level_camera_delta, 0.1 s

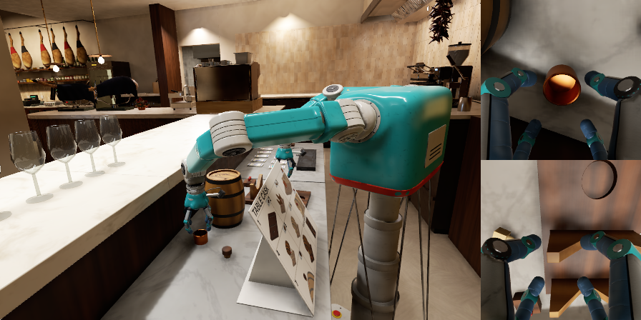R 188 442 1255, -3 100 -1, -91 -3 -42, 61, tips 0 -37 123, 37 0 123, 0 37 123, -37 0 123. L -167 489 878, 0 100 -1, 84 -1 -55, 72, tips 0 42 123, 43 0 123, 0 -43 123, -43 0 123. Base. Camera 555, -1 28 96, 100 4 0

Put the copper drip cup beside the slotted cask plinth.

R500500500500500500499t500500500i500500500m500500500r500500500 L500523500500500500491t500496500i494500500m500506500r506500500 B500500500
